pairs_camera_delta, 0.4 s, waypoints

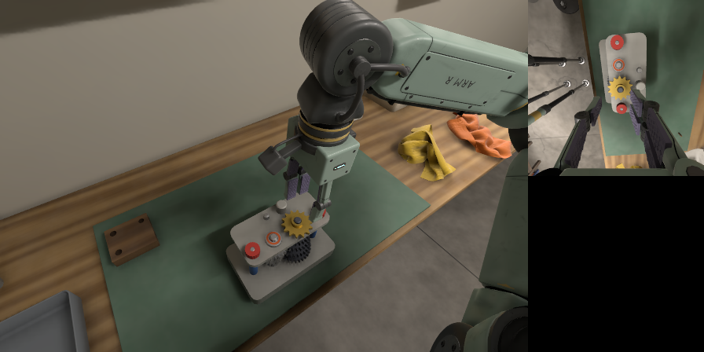R 71 39 430, -1 66 75, -47 -67 58, 46. Base. Camera 1421, 1 -66 -75

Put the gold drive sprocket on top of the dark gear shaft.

position x=+5 y=-21 z=-35 rotation rx=-0.3 ry=+0.3 rz=-0.3 grip=+45 | base forward=+0 left=+0 turn_left=+0.0
